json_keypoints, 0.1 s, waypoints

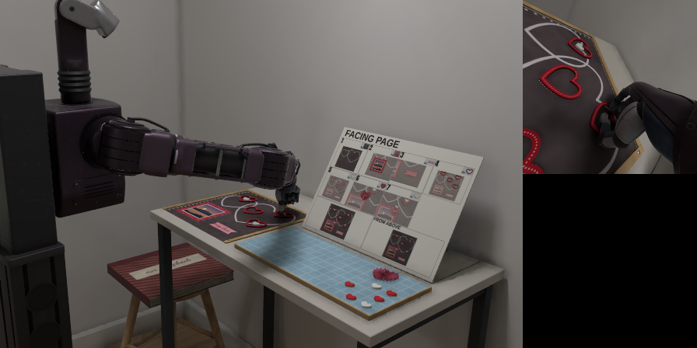R 637 -47 8, 2 1 -100, 82 58 2, 14, tips 13 20 91, 15 56 92, 6 38 55, -9 35 49, -18 34 44. Base. Camera -481 -1122 564, 67 69 -27, 72 -69 1
{"arm": {"points": [634.3, -49.0, 127.8, 622.7, -57.2, 7.4, 650.9, -37.4, 8.3], "thumb": [13.2, 19.8, 91.2], "index": [14.7, 56.2, 91.6], "middle": [5.7, 37.5, 54.5], "ring": [-8.8, 35.2, 48.9], "little": [-18.1, 34.4, 44.2]}, "base": [0.0, 0.0, 0.000]}

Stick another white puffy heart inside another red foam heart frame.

{"arm": {"points": [633.3, -49.8, 132.7, 622.1, -57.7, 12.3, 649.4, -38.4, 13.1], "thumb": [13.7, 20.5, 91.2], "index": [14.7, 56.0, 92.1], "middle": [5.7, 36.4, 60.7], "ring": [-8.8, 35.2, 51.5], "little": [-18.0, 33.4, 48.9]}}
